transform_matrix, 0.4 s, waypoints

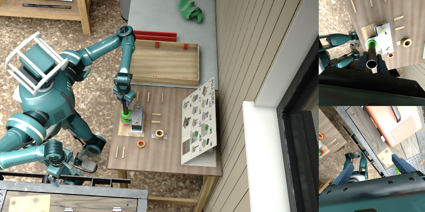R 342 -338 411, 0 0 -100, 0 -100 0, 110. L 358 187 220, 0 0 -100, 99 -17 0, 27. Base. Camera 895 -753 1871, -18 51 -84, 92 39 4
right matrix: 1.000 0.000 0.000 0.342 0.000 -1.000 0.000 -0.338 0.000 0.000 -1.000 0.411; gripper: 0.110
left matrix: 0.172 0.985 0.002 0.358 0.985 -0.172 0.004 0.187 0.005 0.002 -1.000 0.220; gripper: 0.027
base: 0.000 0.000 0.000

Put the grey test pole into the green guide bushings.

left matrix: 0.172 0.985 -0.004 0.358 0.985 -0.172 -0.003 0.187 -0.003 -0.003 -1.000 0.214; gripper: 0.014
